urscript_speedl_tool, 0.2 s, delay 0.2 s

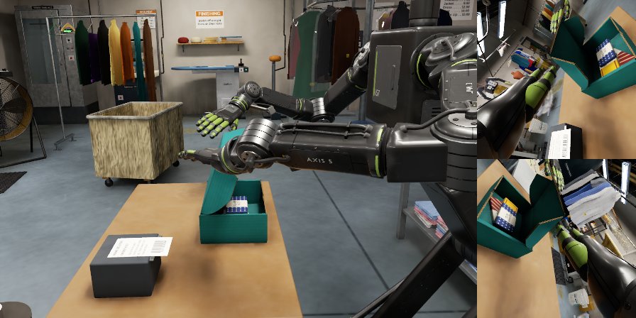R -72 297 1189, -44 88 -17, -30 -33 -90, 29, tips 55 104 74, 27 143 97, 4 153 102, -18 145 97, -40 123 85. L -73 294 752, -45 88 18, 29 34 -90, 30, tips 56 -104 74, 27 -143 97, 5 -153 102, -18 -145 97, -40 -123 85. Base. Camera 458, -1 28 96, 100 2 0

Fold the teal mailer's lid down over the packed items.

speedl(in_tool([0.038, 0.001, 0.033, 0.00, 0.00, 0.00]), a=5) # right
rq_move(177) # right
set_thumb([0.000, 0.000, 0.000]) # right
set_index([0.000, 0.000, 0.000]) # right
set_middle([0.000, 0.000, 0.000]) # right
set_ring([0.000, 0.000, 0.000]) # right
set_little([0.000, 0.000, 0.000]) # right
speedl(in_tool([0.044, 0.002, 0.033, 0.00, 0.00, 0.00]), a=5) # left
rq_move(176) # left
set_thumb([0.000, 0.000, 0.000]) # left
set_index([0.000, 0.000, 0.000]) # left
set_middle([0.000, 0.000, 0.000]) # left
set_ring([0.000, 0.000, 0.000]) # left
set_little([0.000, 0.000, 0.000]) # left
set_base([0.000, 0.000, 0.00])
